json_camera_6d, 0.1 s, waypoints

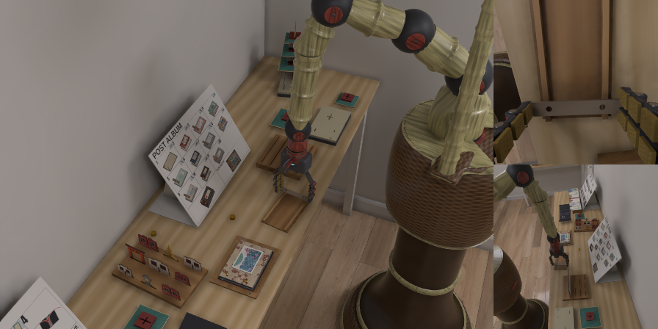R 161 94 1980, 2 74 68, -85 -34 39, 103. Base. Camera 1447, -1 -74 -67
{"arm": {"position": [0.161, 0.094, 1.980], "rotation": [-0.520, 0.585, -0.623, -0.854, -0.341, 0.393], "gripper": 0.103}, "base": [0.000, 0.000, 0.000]}

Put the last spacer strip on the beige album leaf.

{"arm": {"position": [0.154, 0.094, 1.956], "rotation": [-0.527, 0.578, -0.623, -0.850, -0.344, 0.400], "gripper": 0.090}, "base": [0.000, 0.000, 0.001]}
